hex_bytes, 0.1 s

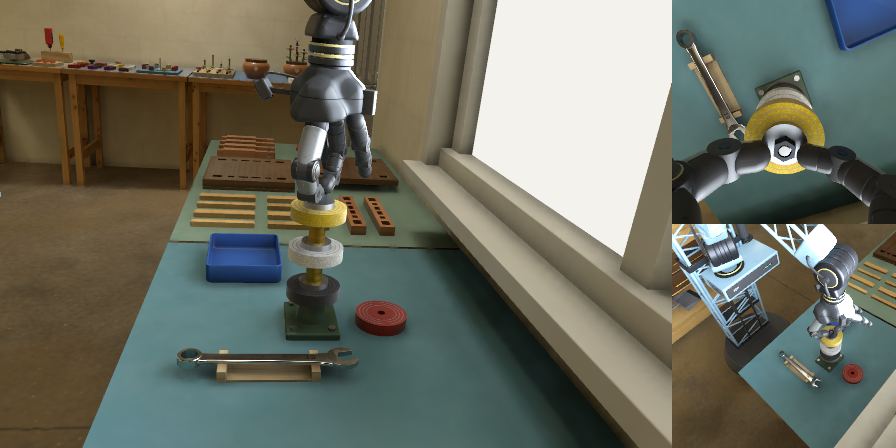R -4 232 753, 0 100 0, 31 0 95, 21, tips 0 -24 157, 30 124 157, 0 21 160, -30 124 157. Camera 441, 3 34 94, 100 -8 0

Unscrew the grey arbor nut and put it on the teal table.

80B7FD804805804A35DBE800800800800800800800800800800800800
